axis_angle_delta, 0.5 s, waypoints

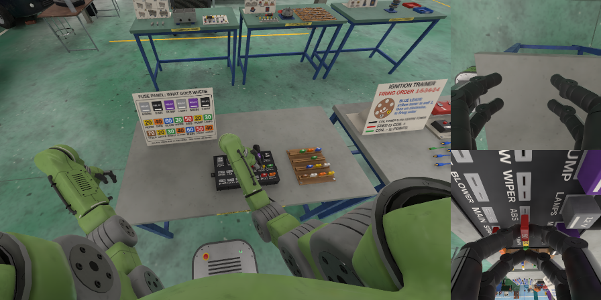R 480 -214 84, 0 -57 -82, 100 1 0, 2, tips 19 -10 145, 18 8 145, -18 4 145, -18 -6 145. L 416 463 130, 0 0 -100, 100 1 0, 60, tips 19 38 147, 18 -38 147, -18 -37 147, -18 38 146. Base. Head -7 56. Camera 104 -7 810, 55 -7 -83, -12 -99 0

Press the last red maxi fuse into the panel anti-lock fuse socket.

right position: 0.0 0.0 -0.7; rotation: 0.83 -0.19 0.52 0.1; gripper: 0.0; thumb: 0.0 2.3 -1.3; index: 0.0 -3.3 -2.2; middle: 0.0 -3.2 -2.2; ring: 0.0 3.2 -2.1
left gripper: 6.0; thumb: 0.0 0.1 0.0; index: 0.0 -0.1 0.0; middle: 0.0 0.0 0.0; ring: 0.0 0.0 0.0
base: 0.0 0.0 0.0
